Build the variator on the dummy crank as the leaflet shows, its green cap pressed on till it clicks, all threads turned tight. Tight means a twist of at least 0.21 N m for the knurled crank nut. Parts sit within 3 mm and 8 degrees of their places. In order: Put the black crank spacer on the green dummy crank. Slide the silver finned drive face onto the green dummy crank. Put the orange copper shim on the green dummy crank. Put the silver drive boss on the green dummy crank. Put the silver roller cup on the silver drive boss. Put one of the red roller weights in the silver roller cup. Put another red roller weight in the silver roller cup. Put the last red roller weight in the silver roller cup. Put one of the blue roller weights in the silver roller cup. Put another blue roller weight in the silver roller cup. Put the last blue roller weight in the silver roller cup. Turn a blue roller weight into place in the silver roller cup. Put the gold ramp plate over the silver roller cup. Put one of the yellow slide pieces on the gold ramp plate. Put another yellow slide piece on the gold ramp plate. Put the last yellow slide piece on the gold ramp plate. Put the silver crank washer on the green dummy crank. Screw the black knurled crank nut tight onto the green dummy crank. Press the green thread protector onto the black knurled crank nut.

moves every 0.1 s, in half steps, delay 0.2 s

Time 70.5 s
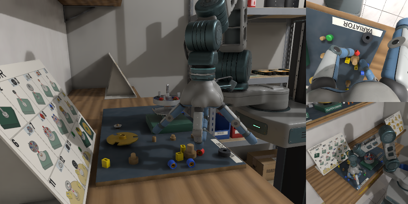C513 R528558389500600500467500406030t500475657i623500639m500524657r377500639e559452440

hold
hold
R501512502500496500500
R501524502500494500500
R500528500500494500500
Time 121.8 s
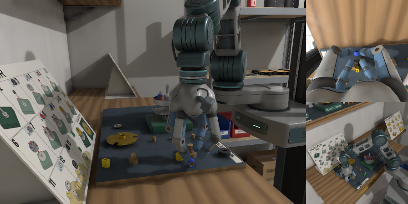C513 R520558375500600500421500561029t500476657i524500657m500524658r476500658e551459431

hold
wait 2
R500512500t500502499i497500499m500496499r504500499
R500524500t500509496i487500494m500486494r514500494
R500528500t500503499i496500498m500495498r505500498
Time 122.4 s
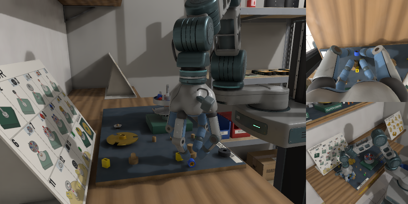C513 R520558375500600500421500561029t500476657i524500657m500524658r476500658e551459431

R500524500t500509496i487500494m500486493r513500493
R500514500t500498501i501500501m500500501r499500501
Rt500501500i498500500m500497500r503500500
Rt500498501i502500501m500500501r500500501
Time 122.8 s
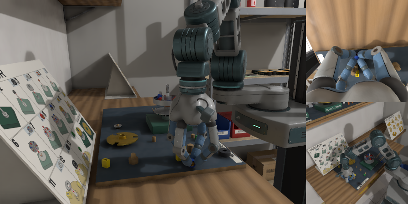C513 R520563375500600500421500561012t500483654i515500653m500514654r485500653e549461429

Rr501500500
Rt500498501i503500502m500502501r498500501
Ri502500501m500501501r499500501
Rm500501500
hold
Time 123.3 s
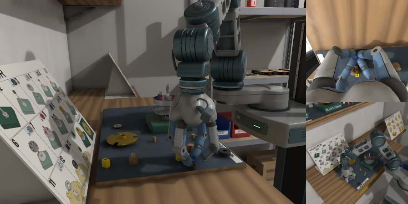C513 R520563375500600500421500561014t500481655i516500654m500515655r485500654e549461429

hold
hold
hold
hold
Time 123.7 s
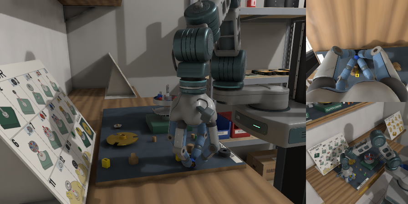C513 R520563375500600500421500561016t500480656i518500655m500515655r484500655e549461429

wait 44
R500500500
R500486500
R499466507500498500500t500501500i499500500m500499501r501500500
R499444535500490500500
R497430568500484500500m500499500
R495428593500478500500t500502501i500500502m500500502r500500502
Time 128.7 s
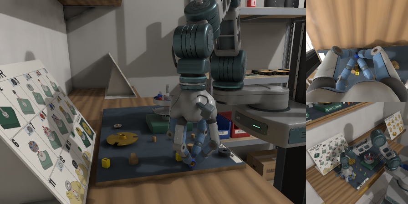C513 R520561375500600500421500561017t500480656i518500655m500516655r484500655e550460431

R495430600502472499500m500499502
R494430602502468499500t500502501i499500502r501500502
R495430604502468499500t500504501i497500501m500497501r503500501
R495432604502468499500t500504500i496500500m500496500r504500500
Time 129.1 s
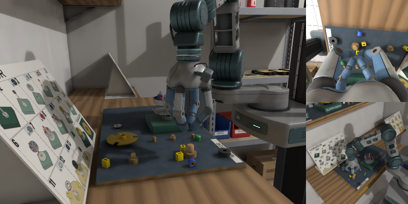C513 R519547390500600499413500550014t500482657i517500656m500515656r484500656e556453449

R495432604502470499500t500505500i495500500m500495500r505500500
R494436607502474499500t500505500i495500500m500495500r505500500e535496581
R493442610502478499500t500505500i495500500m500495500r505500500e535498577
R494460616502486499500t500506500i495500500m500494500r506500500
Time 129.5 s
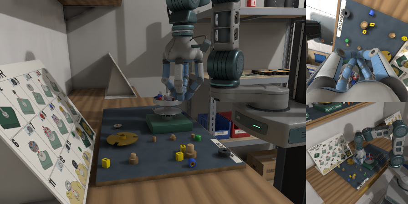C513 R518530414500600499403500526006t500486657i514500657m500512658r487500658e564450469

R493480617t500506499i494500499r506500499
R494508611t500503498i496500498m500495497r505500497
R494534595t500507497i491500496m500490495r510500495
R498552557
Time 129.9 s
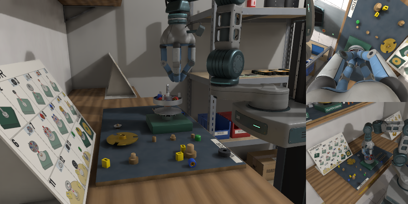C513 R517522438500600499401500515002t500489659i512500659m500510660r488500660e573450484

R499556519t500507497
R500542500
R499524498
R500510500t500506497
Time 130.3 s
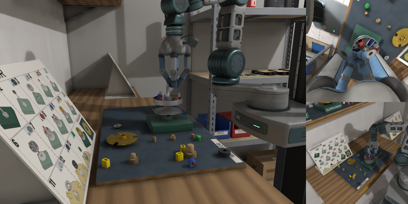C513 R516531452500600500401500515001t500490659i512500659m500510659r489500659e576450489

hold
Ri492500496m500491496r509500496
Rt500505497
Rm500492495
hold
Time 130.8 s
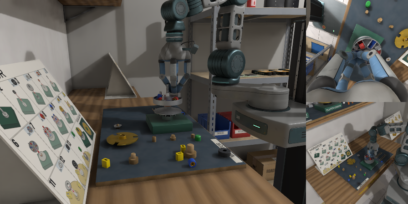C513 R516534452500600500401500515001t500490659i512500659m500510659r489500659e575450488

Rr508500495
Ri493500496
Rt500505497m500492496
Rt500500498i498500497m500498497r502500497
Rt500490499i507500499m500509499r492500499
Rt500484500i513500499m500515499r485500499
Rt500486500i513500500m500515500
Rt500492500i509500500m500510500
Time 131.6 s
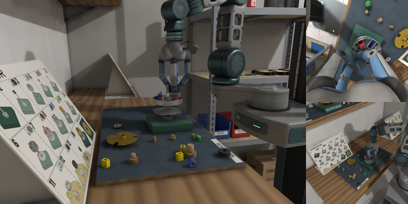C513 R516534452500600500401500515005t500488657i513500658m500512658r487500658e575450488

Rm500504500
Ri501500500r499500500
Rt500501500
Rr501500500
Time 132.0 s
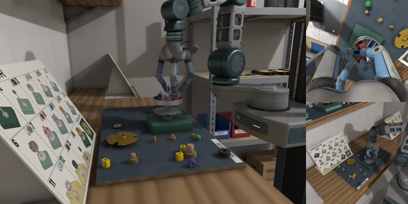C513 R516534452500600500401500515032t500475657i525500658m500526658r474500658e575450488

hold
Rt500501500i499500500m500499500
Rr501500500
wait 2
R500484500m500499500r501500500
R501468502
R508452518500498500500
R515452538500494500500
R523496556500486500500
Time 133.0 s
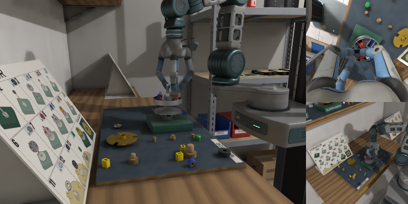C513 R516532452500600500401500515030t500476657i524500658m500524658r475500658e576450489

R526550566502478499500
R525584564502472499500
R522592559500472500500
R520590551500474500500
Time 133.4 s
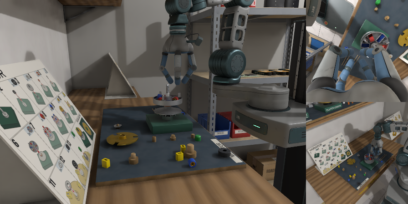C513 R520530462500600500400500505030t500476657i524500658m500524658r476500658e583451494

R518582545500478500500e489496513
R514568533501484502500e483496514
R509550525501492502500e484498509
R504530511e488500502
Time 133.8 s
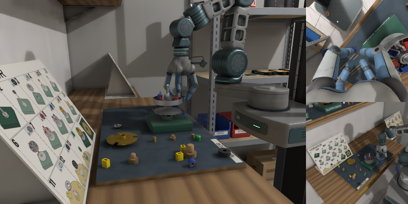C513 R525550473501600500401501486030t500476657i524500658m500524658r476500658e584450497

R502518503500498500500e492500502
hold
hold
hold
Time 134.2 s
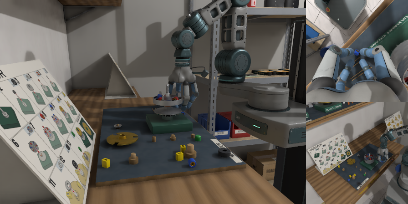C513 R526557477500600500402500482030t500476657i524500658m500524658r476500658e581450498

hold
hold
R499514498
R499526498500498500500
R500530500
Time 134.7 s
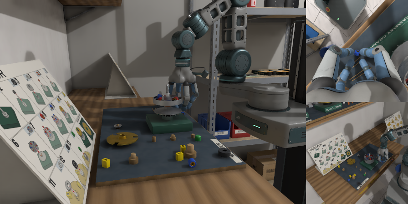C513 R526558477500600500402500482030t500476657i524500658m500524658r476500658e581450498

R500524500
R500514500
hold
hold
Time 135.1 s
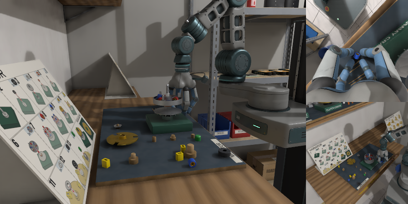C513 R526563477500600500402500481030t500476657i524500658m500524658r476500658e576450496

hold
Rt500505500i495500500m500494500r505500500
hold
Rt500505500i495500500r505500500
Rt500505500i495500500m500494500r505500500
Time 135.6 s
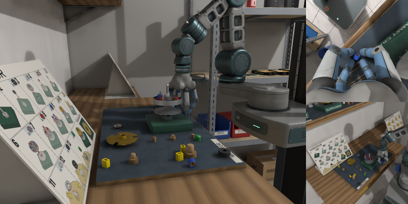C513 R526564477500600500402500481028t500476658i524500658m500523658r477500658e576450496

Rt500505500i495500500m500494500r505500500
Rt500505500i495500500m500494500r505500500
Rt500500499i495500500m500499499r503500500
Rt500502499i498500499m500496498r502500499
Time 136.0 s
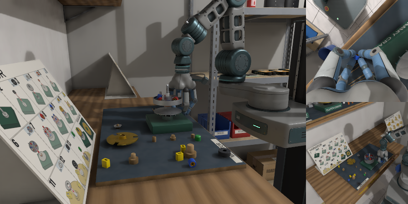C513 R526564477500600500402500481017t500482658i518500658m500517658r482500658e576450496

Rt500506498i494500497m500491496r507500497
Rt500506498i494500496m500490496r508500496
Rm500491496
hold
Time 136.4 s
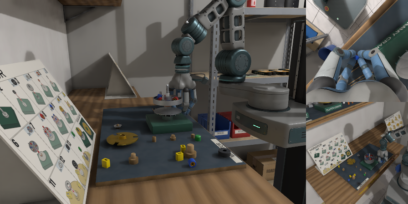C513 R526564477500600500402500481014t500483658i515500658m500516658r484500658e576450496

R500490500
R500472500
R498444508
R492416523
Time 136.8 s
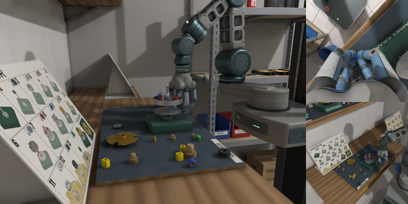C513 R526563477500600500402500481013t500484658i515500657m500515658r484500658e577450496

R488414536e545500527
R485436547
R487490551
R486556545
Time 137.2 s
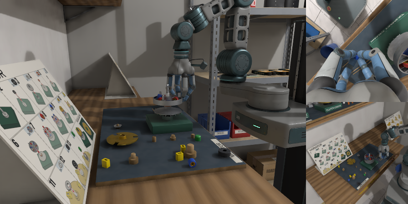C513 R525550480499600500402500481013t500484658i515500657m500515658r485500658e586450501

R489588534
R494580522
R498556513
R498534505
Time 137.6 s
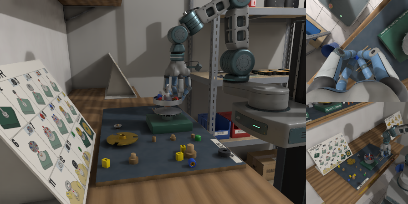C513 R522553489500600500402500481013t500484658i515500657m500515658r485500658e581451501

R499516503
R500506500
hold
hold
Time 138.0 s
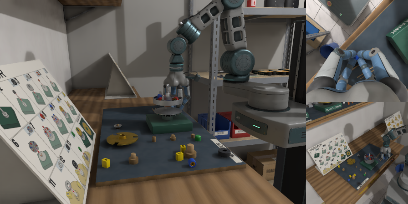C513 R522563492500600500402500481013t500484658i515500657m500515658r485500658e576451500

Rt500504498i496500498m500494497r505500497
Rt500501499i499500499m500498499r502500499
Rt500499500i501500500m500501500r499500500
Rt500497500i503500500m500503500r497500500
Rt500495500i505500500m500505500r495500500
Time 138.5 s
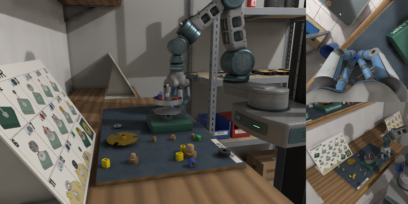C513 R522564492500600500402500481013t500484658i515500657m500516658r484500658e576451500

Rt500491500i509500500m500510499r492500500
Rt500494500i506500500m500507499
Rt500497500m500504499r496500500
R500498500
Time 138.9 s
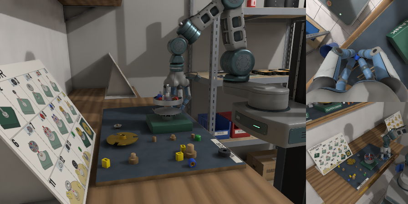C513 R522564492500600500402500481023t500479658i520500657m500521658r480500658e576451500

R500484500i501500500
R500470500500504500500
R500464500500524500500
R500468500500546500500
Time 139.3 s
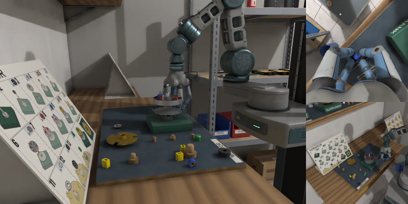C513 R522563492500600500402500481031t500475658i524500657m500525657r476500658e577451501

R500482500500552500500
R500496500500546500500
R500506500499528498500
R500510500
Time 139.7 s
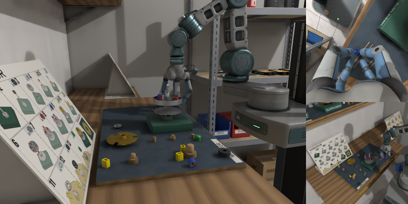C513 R522556492500600500400500508030t500475658i524500657m500525657r476500658e581451501

R500508500
hold
hold
hold
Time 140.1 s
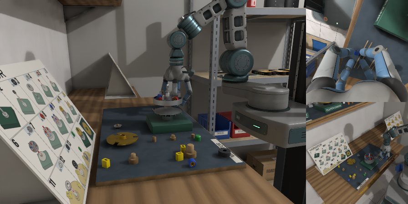C513 R522557492500600500402500520030t500475658i524500657m500525657r476500658e580451501

hold
R502512499501512502500
R502524499501522502500
R502528499500518500500
R501526502500510500500
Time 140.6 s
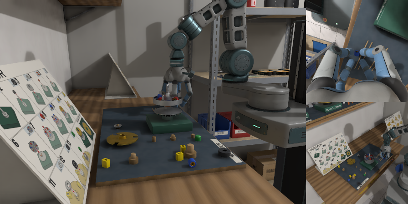C513 R522559492500600500403500525030t500475658i524500657m500525657r476500658e579451500

R501516502
hold
hold
Rt500505500i496500500m500495500r506500500
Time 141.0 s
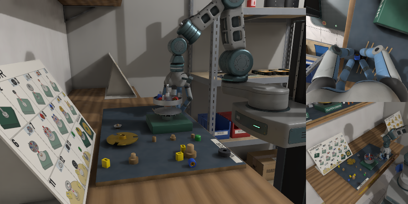C513 R522564492500600500405500532030t500475658i524500657m500525657r476500658e576451500

hold
Rt500506500i496500500r506500500
Rt500506500i495500500m500495500r506500500
Rt500506500m500495500r506500500
Rt500506499i495500500m500495500r501500499
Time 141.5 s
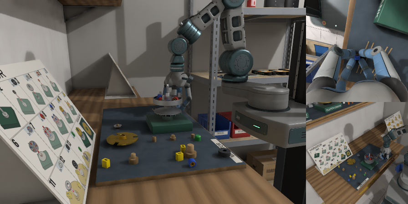C513 R522564492500600500405500532021t500480658i521500657m500520657r481500658e576451500

Rt500502499i498500499m500497499r504500498
Rt500505497i494500497m500493496r509500496
Rt500504497i495500497r508500496
Rt500504498i496500498m500494497r506500498
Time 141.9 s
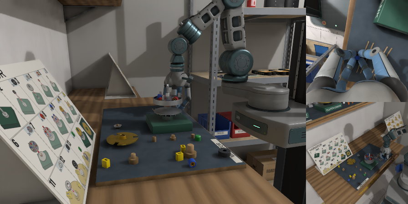C513 R522563492500600500405500532017t500484658i518500658m500519659r482500658e576451500

R500498500
R499484498
R499468494
R497448474500498500500
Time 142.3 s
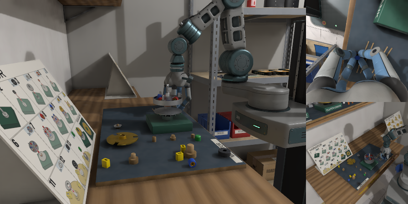C513 R522563492500600500405500532016t500484658i518500657m500519658r484500658e576451500

R493432451500494500500
R491426432500490500500
R489428419499488498500i495500498r506500497
R487430413501486497500m500493497r507500496
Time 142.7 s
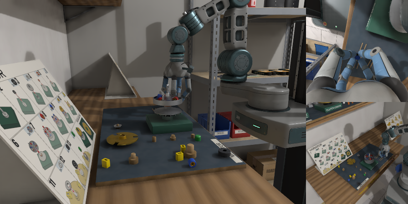C513 R521553487499600500405499530016t500484658i518500657m500519658r484500658e582450500

R486434411502486499500i494500497
R487446408500488500500
R489462412500490500500r507500497
R491486427
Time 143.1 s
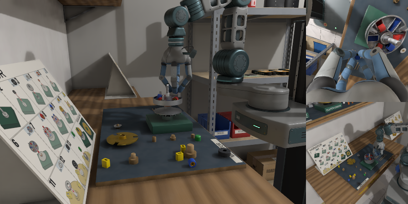C513 R518536467499600501402499520016t500484658i518500657m500519658r484500658e582450497

R492502445499496498500i496500498m500494497r506500497
R494508469
R498510488
Rr505500498
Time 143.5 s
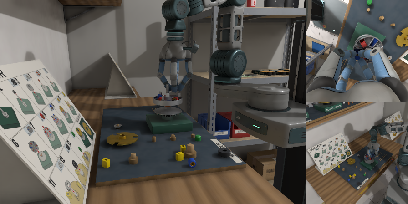C513 R516534452500600501401500515016t500484658i518500657m500519658r484500658e575450491

hold
hold
hold
hold
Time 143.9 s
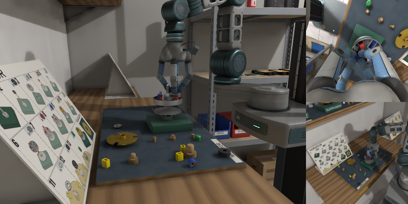C513 R516535452500600501401500515016t500484658i518500657m500519658r483500658e574450490

R500508500500496500500
R500516500500494500500
R502518499
R502512499
R500506500
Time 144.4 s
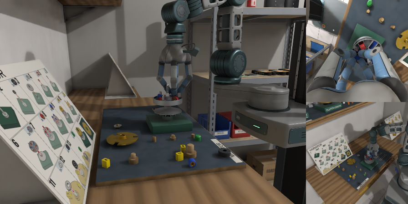C513 R516537452500600501401500513016t500484658i518500657m500519658r483500658e573450490

hold
hold
hold
R500502500t500502499i498500499m500497499r503500499
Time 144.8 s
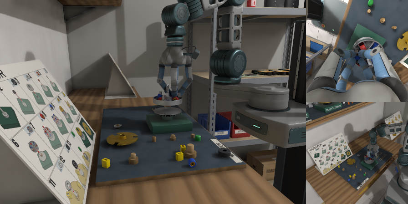C513 R517538452500600501401500513016t500484658i518500657m500519657r483500658e573450490

Rt500499500i501500500m500501500r499500500
Rt500497500i503500500m500503500r497500500
Rt500496500i504500500m500504500r496500500
hold
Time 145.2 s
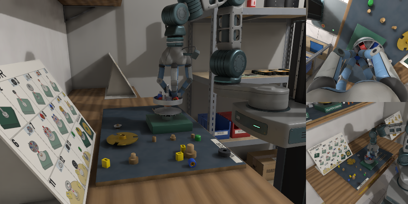C513 R517538452500600501401500513017t500483658i518500657m500519658r483500658e573450490

hold
Rm500503501
Ri503500501m500504501r498500500
hold
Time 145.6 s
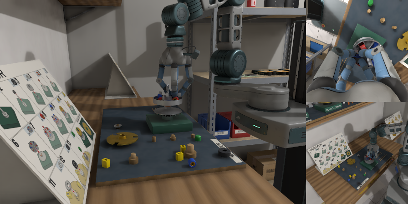C513 R517538452500600501401500513021t500480657i520500656m500520657r481500658e573450490

Ri504500501m500504501
Rm500505501
Rt500495500i507500501m500507501r496500500
R500490500t500493500i509500502m500509502
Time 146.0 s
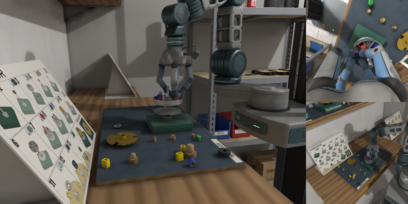C513 R517538452500600501401500513022t500480657i521500656m500521657r479500657e573450490

R500472500i509500502m500509502
R500446504t500498500i507500502r499500500
R504426511500498500500t500501500i498500500m500497500e518498520
R513454534500492500500t500502500i495500499m500495499e527498531
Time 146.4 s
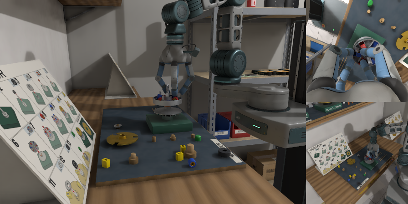C513 R517536452500600500401500513035t500474657i528500658m500528658r476500657e574450490

R526510566500484500500
R529558575500478500500i497500500
R527586568500474500500m500498500
R521596557500474500500m500499500
